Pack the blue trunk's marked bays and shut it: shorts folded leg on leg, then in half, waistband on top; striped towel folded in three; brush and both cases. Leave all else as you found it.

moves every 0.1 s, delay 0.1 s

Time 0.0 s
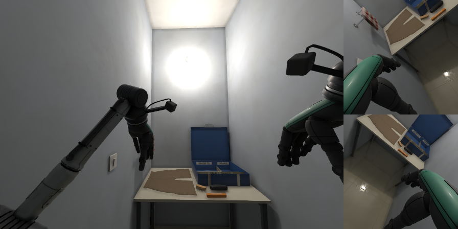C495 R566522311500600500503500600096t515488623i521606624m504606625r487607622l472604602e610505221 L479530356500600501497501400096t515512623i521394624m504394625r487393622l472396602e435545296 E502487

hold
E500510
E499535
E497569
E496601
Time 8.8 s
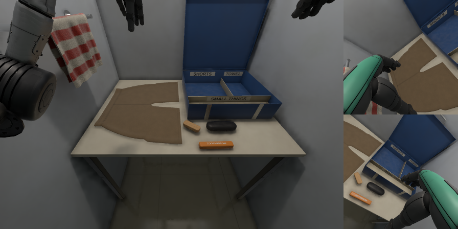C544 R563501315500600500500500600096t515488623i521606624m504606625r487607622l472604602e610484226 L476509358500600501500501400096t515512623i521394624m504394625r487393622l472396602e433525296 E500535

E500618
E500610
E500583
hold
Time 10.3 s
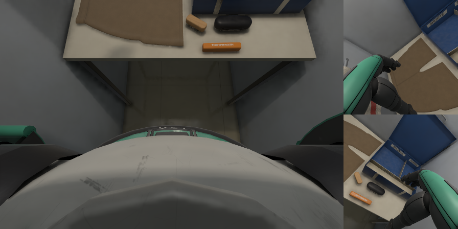C578 R564492325500600500500500600096t515488623i521606624m504606625r487607622l472604602e610474236 L476500368500600501500501400096t515512623i521394624m504394625r487393622l472396602e433515307 E500569

R500527502e503529506 L500528502e489523506
R500527501e504529505 L500527501e488522506
R500524500e503527505 L500524500e490520506
R500521500e502526505 L500521499499500500500e492518506
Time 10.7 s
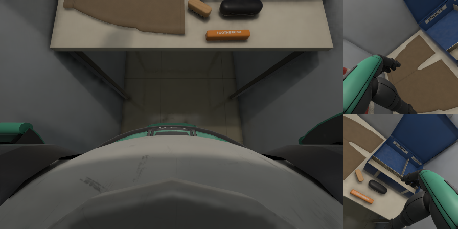C581 R564492321500600499500501600096t515488623i521606624m504606625r487607622l472604602e611475234 L476501364500600500500500400096t515512623i521394624m504394625r487393622l472396602e429514304 E500569

R500520500499500500500e501526506 L500520499e493518506
R500521500e501527507 L500521500e492518506
R500521500e502529507 L500522501e492519506
R500522500e502530507 L499522500e492519506
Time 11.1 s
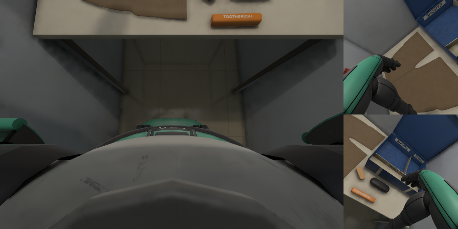C584 R564490317500600498501502600096t515488623i521606624m504606625r487607622l472604602e612475231 L476499359500600499499499400096t515512623i521394624m504394625r487393622l472396602e425510302 E500569

R500522500e502530507 L500521500e492519506
R500521500e502529507 L500521500e493519506
R500519499e501528507 L500519499e494518506
R500520499e501529507 L500520499e493518506
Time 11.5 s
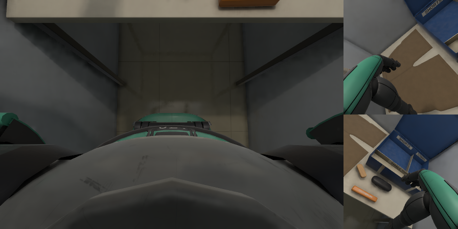C587 R564487311500600498501502600096t515488623i521606624m504606625r487607622l472604602e613475228 L476496354500600499499499400096t515512623i521394624m504394625r487393622l472396602e422506299 E500569

R499520499e501530508 L500520499e493518506
R499521499e501531508 L500521499e493518506
R500520499e501531507 L500519498e493518506
R500519498e501531507 L500518498e494517505
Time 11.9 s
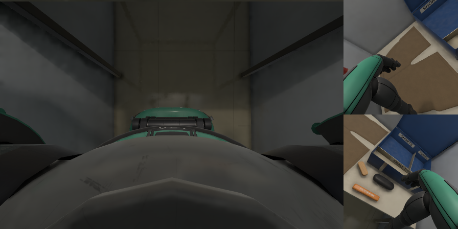C591 R564483305500600498501502600096t515488623i521606624m504606625r487607622l472604602e614475226 L476491348500600499499499400096t515512623i521394624m504394625r487393622l472396602e419500296 E500569

R500514497501500500500e499529507 L500513497501500500500e496515505
R500508496e499523505 L500507497e498511504
R500502496501500500500 L500501497
L500497497
